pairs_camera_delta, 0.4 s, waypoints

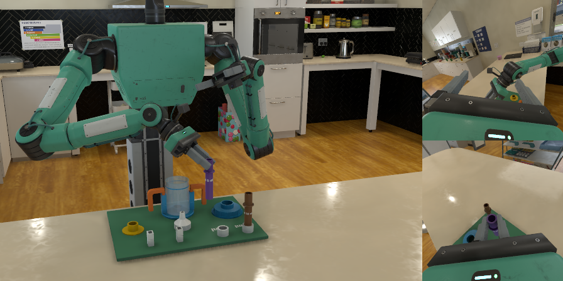R -8 64 1308, 75 64 -16, -40 25 -88, 20. L 6 -181 1404, -60 29 -74, -70 26 67, 110. Base. Camera 1515, 0 -96 -28

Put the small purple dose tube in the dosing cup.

R: position x=-70 y=-53 z=+61 rotation rx=+0.2 ry=-4.7 rz=-1.7 grip=-20 | L: position x=+0 y=+0 z=+0 rotation rx=+0.0 ry=+0.0 rz=+0.0 | base forward=+0 left=+0 turn_left=+0.0
